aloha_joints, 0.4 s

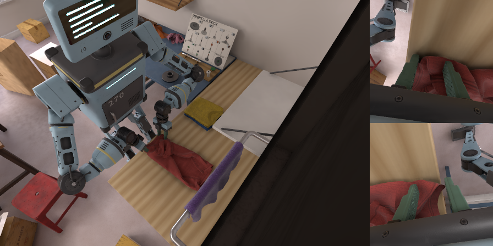R joints 60 39 -96 133 -146 75 5, 224 -75 796, 7 26 -96, -100 -1 -7, 43. L joints 56 35 -88 128 -143 77 3, 252 57 796, 7 -27 -96, 100 5 6, 41. Torso joints 482. Base. Camera 813 -345 1854, -39 43 -81, 77 63 -4
[0.978, 0.620, -1.538, 2.231, -2.496, 1.347, 0.052, 0.37, 1.041, 0.678, -1.675, 2.313, -2.542, 1.307, 0.091, 0.39, 0.482, 0.000, 0.000, 0.000]

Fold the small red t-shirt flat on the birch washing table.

[0.981, 0.619, -1.534, 2.216, -2.513, 1.339, 0.049, 0.23, 1.043, 0.676, -1.666, 2.296, -2.547, 1.301, 0.092, 0.24, 0.482, 0.000, 0.000, 0.000]
